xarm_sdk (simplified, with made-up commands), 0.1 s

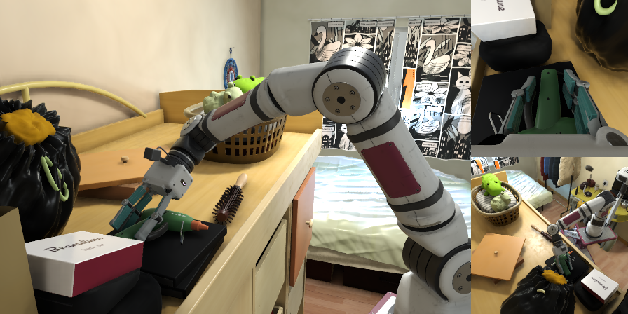R 601 -438 69, 81 11 -58, 13 -99 -1, 50. Camera 916 145 402, -68 -67 -29, -70 72 -1
arm.set_servo_cartesian([600.9, -437.6, 68.6, -178.9, -54.7, 6.6])
arm.set_gripper_position(356)

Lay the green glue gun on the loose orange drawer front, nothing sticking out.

arm.set_servo_cartesian([600.7, -437.7, 69.0, -178.8, -54.7, 6.1])
arm.set_gripper_position(72)
